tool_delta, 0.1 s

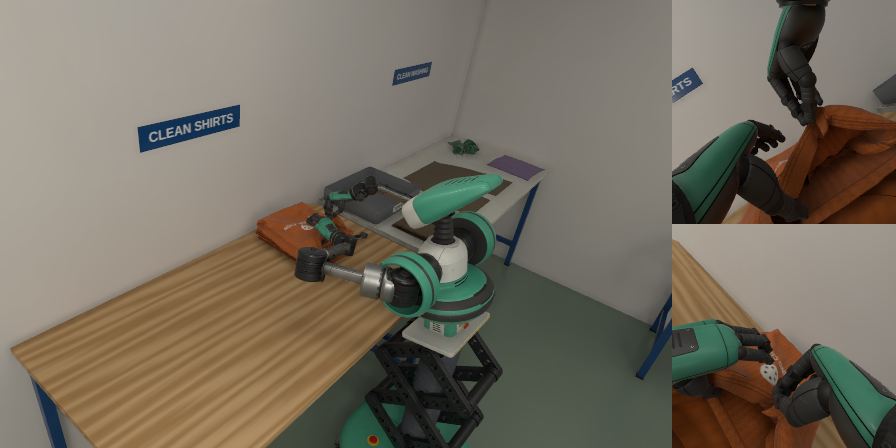R 87 1004 1740, -26 96 -5, -94 -25 22, 0, tips 16 37 122, 21 44 124, 6 47 125, -13 47 122, -28 49 109. L 49 1047 1686, -42 69 59, 44 72 -54, 89, tips 15 5 124, 21 -99 126, 4 -98 125, -13 -99 121, -27 -96 106. Base. Camera 1964, 6 51 86, 99 -11 0

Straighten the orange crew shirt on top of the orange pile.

R500500500t503523490i498487493m499491495l500500500 L498500502500500500491t500494500i500504500m500505500r500505500l500505502
